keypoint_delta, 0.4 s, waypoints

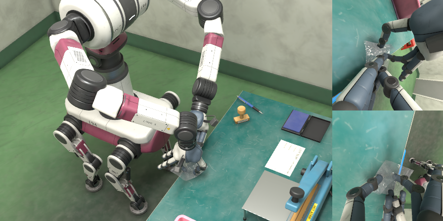R -67 1249 997, -3 100 7, -94 -5 34, 21, tips 0 -21 144, 23 101 131, 0 19 146, -23 101 131. L -69 1224 1057, -33 53 -78, -65 -72 -22, 0, tips 0 -20 143, 23 -9 155, 0 -32 158, -23 -10 155. Camera 1268, -8 69 72, 99 12 0

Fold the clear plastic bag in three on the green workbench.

R503501499499503497477495510t500491501i500502498m500504500r500501499 L500503500500500500500500500t500482488i500500500m500522498r500500500
